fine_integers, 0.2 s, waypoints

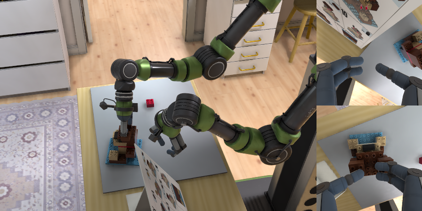R 660 -19 145, -1 -9 -100, -23 -97 9, 21, tips 0 -18 127, 12 19 130, -12 20 130. L 543 138 189, 0 0 -100, 59 -81 0, 23, tips 0 21 129, 12 -19 130, -12 -20 130. Base. Camera 733 989 1200, -14 -72 -68, -98 19 0
66042,-1932,14471,30293,-3602,-46,2097,0,-1848,12701,1151,1939,13043,-1152,1980,13036,54335,13813,18854,-29853,-9741,-59,2335,0,2101,12932,1152,-1928,13013,-1152,-1961,13044,0,0,0

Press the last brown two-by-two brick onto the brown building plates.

65980,-2073,14747,30237,-3598,-139,2432,0,-2141,12982,1152,1873,13035,-1151,1946,13028,54452,13807,18787,-29844,-9737,-44,2349,0,2092,12925,1152,-1851,12999,-1151,-1972,13036,-3,15,1
